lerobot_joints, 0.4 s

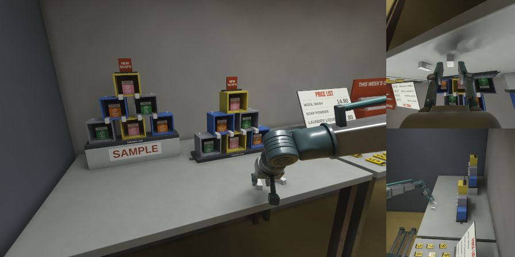R joints -59 76 125 125 -39 -75 93, 538 530 46, 56 -25 -79, 41 91 0, 33. Torso joints 706. Base. Camera 75 904 400, 92 -27 -27, -30 -95 -4
{"j1.pos": -58.5, "j2.pos": 76.1, "j3.pos": 125.1, "j4.pos": 125.4, "j5.pos": -39.5, "j6.pos": -74.6, "j7.pos": 93.3, "grip.pos": 35, "t1.pos": 705.9, "forward.pos": 0.0, "left.pos": 0.0, "turn_left.pos": 0.0}

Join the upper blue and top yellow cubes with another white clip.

{"j1.pos": -57.6, "j2.pos": 74.2, "j3.pos": 129.6, "j4.pos": 129.9, "j5.pos": -39.4, "j6.pos": -73.1, "j7.pos": 94.0, "grip.pos": 35, "t1.pos": 705.9, "forward.pos": 0.0, "left.pos": 0.2, "turn_left.pos": 0.0}
